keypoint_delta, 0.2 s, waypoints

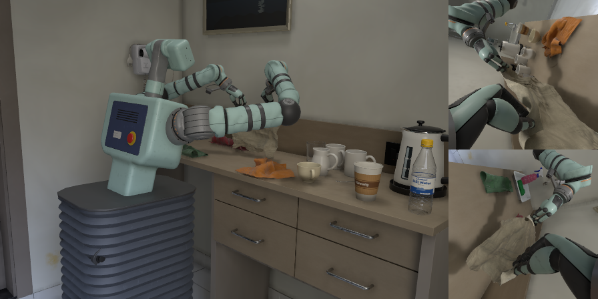R 210 183 1825, 41 87 29, -58 0 81, 0, tips 10 35 106, 19 39 105, 4 44 107. L 80 203 1964, 31 89 34, -78 3 62, 0, tips 12 -29 105, 14 -40 104, 2 -37 105. Base. Camera 1259, 0 20 98, 100 -2 0

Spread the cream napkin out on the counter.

R494516493495505495495505495t505523492i497488494m500491495 L496517498495505492495506492t502481493i502510496m502504498 B500500500
